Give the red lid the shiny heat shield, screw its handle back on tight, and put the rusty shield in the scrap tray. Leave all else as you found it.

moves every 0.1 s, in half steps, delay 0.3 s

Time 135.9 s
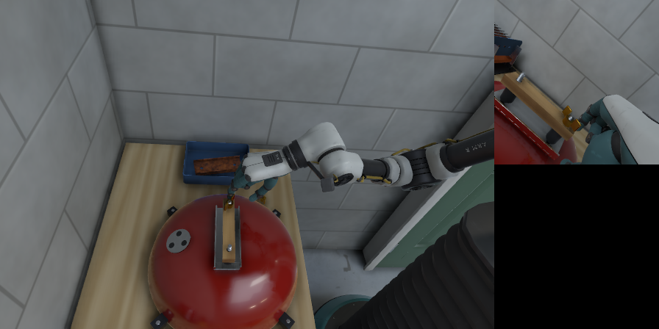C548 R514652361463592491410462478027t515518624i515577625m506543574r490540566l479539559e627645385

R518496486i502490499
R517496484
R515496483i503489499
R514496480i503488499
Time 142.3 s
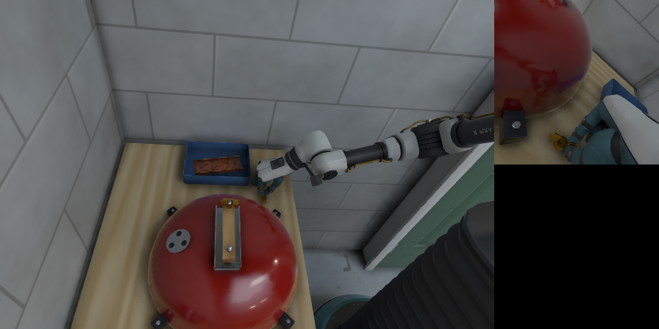C548 R533697398488599499402488486000t515536624i517552626m506543574r491540566l479539559e641636406

R502450492503498504500m500500497
R506426474505494509500m500500497r499500497
R512416453507492512500m500500497r499500497l500500498
R513410433511488519500
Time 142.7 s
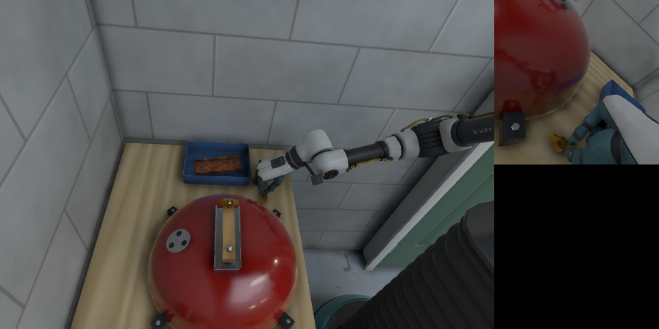C548 R533694398488599499402488486000t515537624i517551625m506543570r491540562l479540556e642636406

R512416421511486523500t502511497i502489496m500500497r500501497l500500498
R507422414508484524500
R500426409507484521500m500500497l500501498
R493428410505482516500
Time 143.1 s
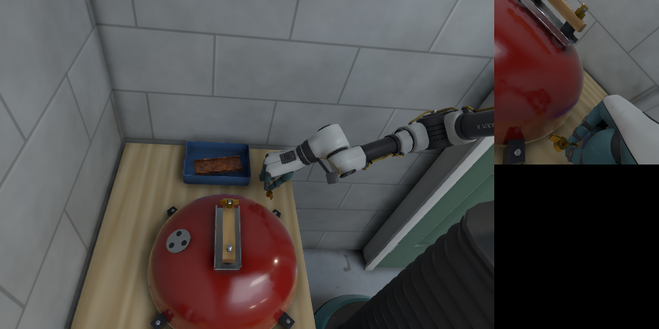C548 R535678389478597504405479479000t515537624i517551625m506543567r490540559l479540553e646632411

R487430409503482513500m500501498r500501499
R477432411499480506500
R471436410498480499500
R464436411497480492500t502511496m500501500r499502499l500501500
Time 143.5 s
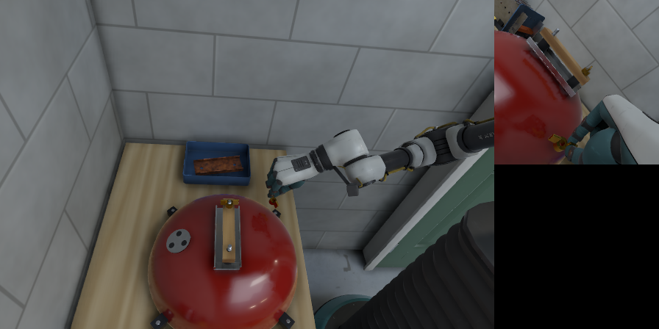C548 R534664372464593505411468467000t515537624i517551625m506543564r490541557l478541551e648639403

R456438412498480486500
R448440414498482481500
R441442415498482477500
R437448420497484474500
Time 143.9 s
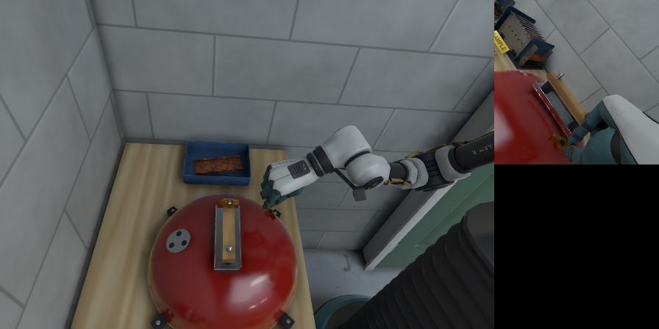C548 R528651354465594499416469456000t515537624i517551625m506545563r490542556l478542551e636647386

R433456427499486475500
R439472439498488481500
R450488453500492487500
R468506471499496493500
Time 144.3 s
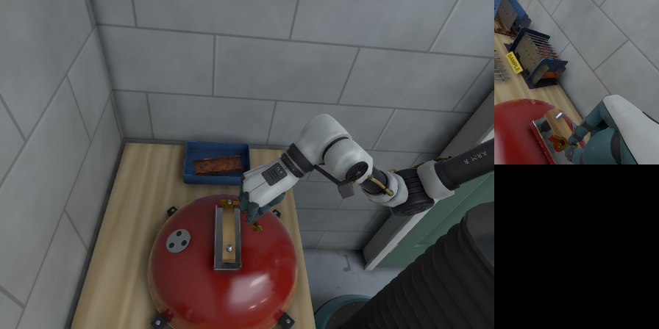C548 R516642338481598495418481447000t515537624i517551625m506545563r489543556l478542551e612644364

R483514485501498498500
R496512494
hold
hold
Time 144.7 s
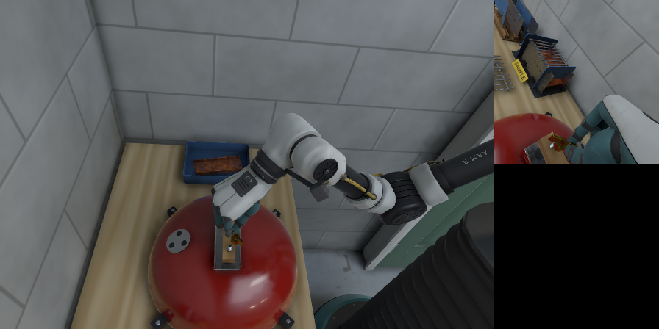C548 R506641330490599493419488442000t515537624i517551625m506545563r489543556l478542551e598635353

R501496498
hold
R499498497499500497500
R497500496
R495502497500500496500
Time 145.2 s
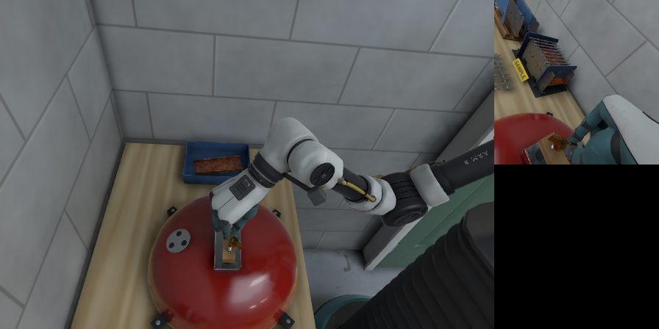C548 R506642330490599494419488442000t515537624i517551625m506545563r489543556l478542551e598635352

R495504497499500497500
R495506497
R498508499
R501508498
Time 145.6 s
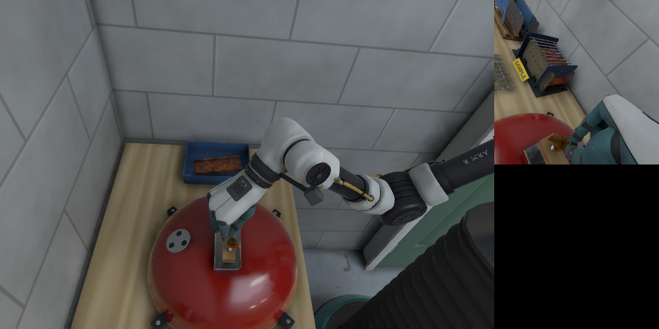C548 R505643330492599493419490442000t515537624i517551625m506545563r489543556l478542551e597634352

R505508498
R504508497
R503510499
R503510499
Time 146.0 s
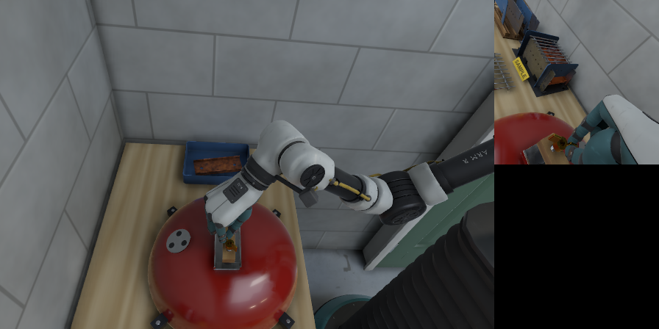C548 R504645329493599493419490442000t515537624i517551625m506545563r489543556l478542551e597634352

hold
R503500499
hold
hold
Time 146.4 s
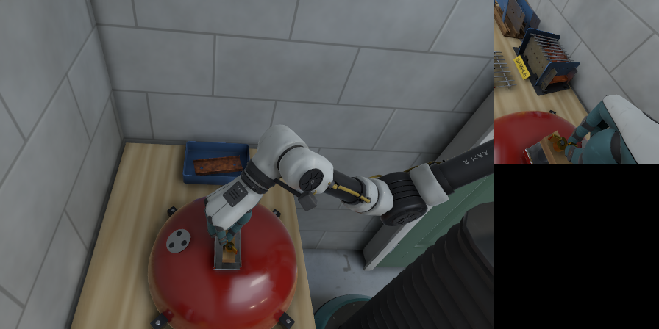C548 R504647329492599493419490442000t515537624i517551625m506545563r489543556l478542551e598635352

R504502500499500502500t502506498i501495498
R506502501497500505500t500501500i500501500
R507504504496500507500t500498500i500502500
R507504504495500506500t500495500i499503500
R509504504494500508500t500488500i498513499m500499503r500499502l500499501
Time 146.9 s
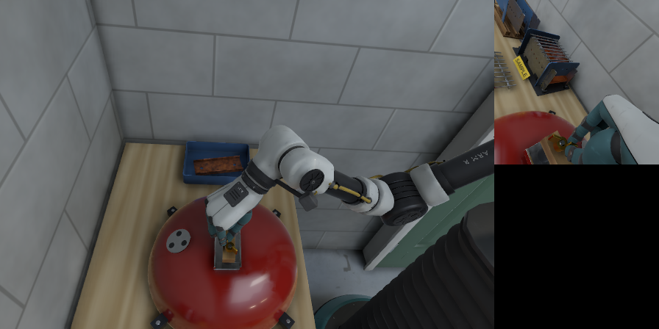C548 R504648329491599492419488442000t515537624i517551626m506545563r489543556l478542551e598635352

R510500503493500510500t500480500i498523498m500497504r501497503l501498505
R512502503495500511500t500486500i499524498m500497505r500499505l500499503
R510500503492500512500t500492500i500513500m500498505r500499503l501499506
R510502503492500512500i500502501m500501506r500500502l501499504
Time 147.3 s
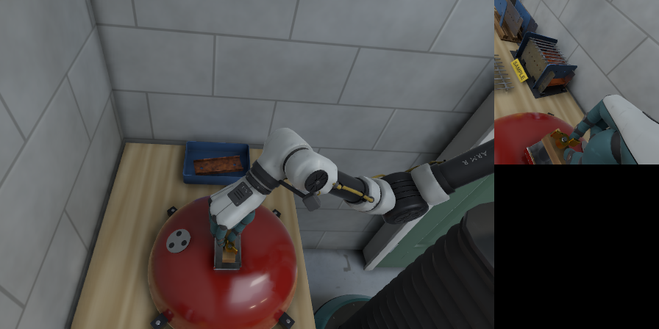C548 R505649330486598489420482443008t515529624i516560625m506544565r490542557l478541552e601638355

R509502504492500512500m500502505r500501504
R509502504493500510500m500502504r500501504l500500502
R509504504493500510500l500500502
R510504503492500512500m500500501r500500502
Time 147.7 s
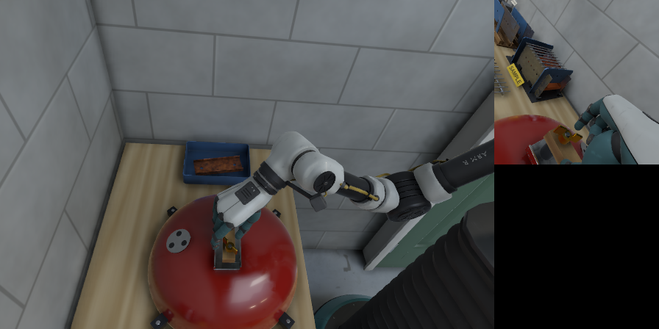C548 R506650331479596484422473444027t515518624i515577625m506543571r490541561l479539558e606641359

R511504505492500512500r500499501
R513502511496500509500
R515498514r500499501
R521498517
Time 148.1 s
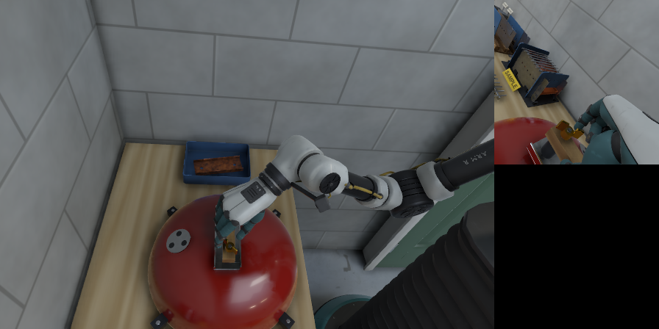C548 R508651332472594479424465445027t515518624i515576625m506544574r490542565l478539560e611643363

R529496519
R540496509i500497500
R546496493
R538496472i501495500
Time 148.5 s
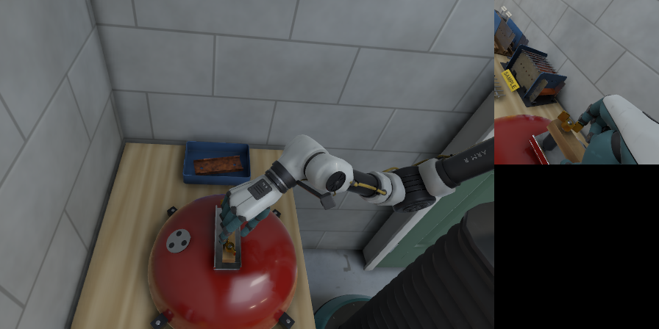C548 R510651334469593478425462446028t515518624i515578626m506544574r490540566l478539560e615645368

R522498455i501495499
R496498449i501496499
R475498456i501498500
R457498479i501500500
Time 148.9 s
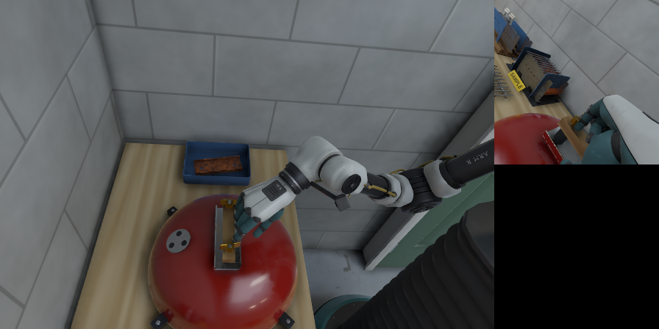C548 R517651333469592478425462446027t515518624i514576625m507544574r490540566l478539560e621647369

R454500504i501502501
R465500530i500505501
R483498543i499506501
R508496546i499504500
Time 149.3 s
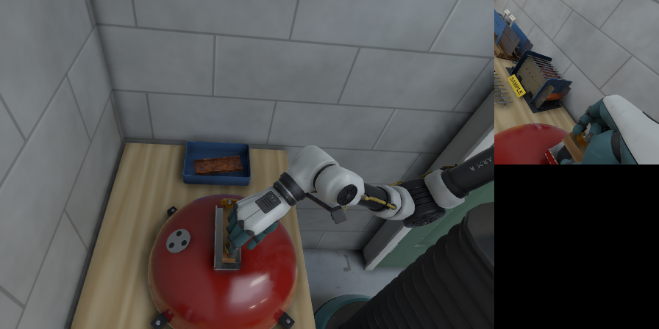C548 R512651327469592478425462446024t515518624i516570624m507544574r490540566l478539560e618647359

R531496537i499502500
R547496514i499499500
R549496491i499496500
R537496465
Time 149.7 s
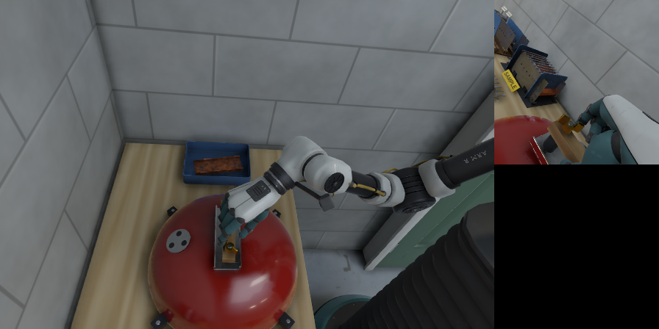C548 R510652334469593478425462446028t515518624i516579626m506544574r490540566l478539560e615645367

R519496452i501494499
R493498450i502495499
R471498459
R457498483i501501501
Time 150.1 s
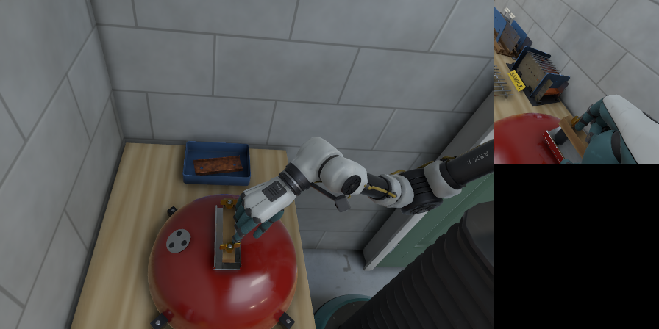C548 R517652333469593478425462446027t515518624i513577625m507544574r490540566l478539560e621647368

R455498509
R468498533500500500500i500505501
R487498545
R512498544i499504500
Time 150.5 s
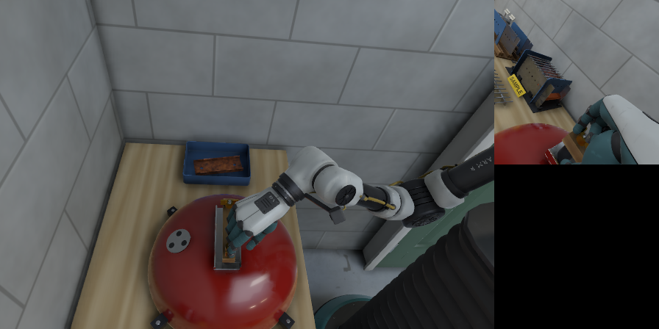C548 R512652327469593478425462446024t515518624i516571625m507544574r490540566l478539560e617647359

R535498533
R549496509i499498500
R549496486
R534496463i500494500
